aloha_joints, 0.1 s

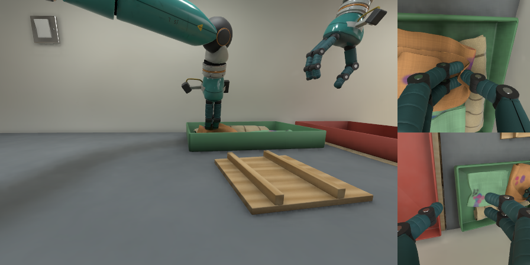R joints 114 66 -44 53 92 -114 -78, 628 -337 178, -2 27 -96, -10 96 27, 59, tips 0 -39 146, 12 38 147, -12 38 147. L joints 132 29 -92 65 -97 72 70, 682 -37 51, 43 1 -90, 90 4 43, 0, tips 0 4 142, 12 -8 145, -12 -8 145. Torso joints 314. Base. Head 0 10. Camera 180 0 112, 98 0 -18, 0 -100 0
[2.306, 0.514, -1.611, 1.137, -1.690, 1.249, 1.221, 0.00, 0.000, 0.004, 0.142, 0.012, -0.008, 0.145, -0.012, -0.008, 0.145, 1.990, 1.156, -0.763, 0.926, 1.609, -1.987, -1.359, 0.47, 0.000, -0.039, 0.146, 0.012, 0.038, 0.147, -0.012, 0.038, 0.147, 0.314, 0.000, 0.000, 0.000, -0.001, 0.176]

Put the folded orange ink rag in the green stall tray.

[2.313, 0.521, -1.607, 1.145, -1.685, 1.257, 1.220, 0.00, 0.000, -0.010, 0.135, 0.012, 0.006, 0.139, -0.012, 0.005, 0.139, 1.990, 1.156, -0.763, 0.926, 1.609, -1.987, -1.359, 0.48, 0.000, -0.039, 0.146, 0.012, 0.038, 0.147, -0.012, 0.038, 0.147, 0.314, 0.000, 0.000, 0.000, 0.000, 0.176]
